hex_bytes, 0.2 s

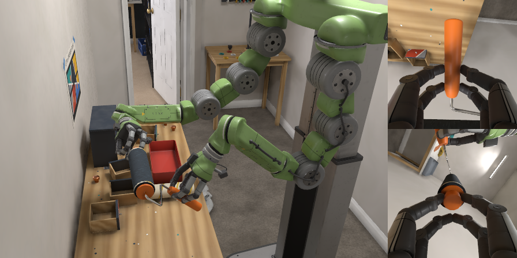R -179 597 963, 25 -2 -97, 53 -83 15, 26, tips 20 -19 146, 18 22 147, -18 5 140, -18 -5 140. L -35 698 884, -60 79 -14, 23 0 -97, 21, tips 19 18 145, 18 -19 146, -18 -19 146, -18 18 146. Base. Camera 938, 1 48 88, 100 -1 0

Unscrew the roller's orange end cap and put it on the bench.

80F85C7FC7FF7FD2A4EA8800800800800800800800800800800800800800800800800800800F35800800800800800800800800800800800800800800800
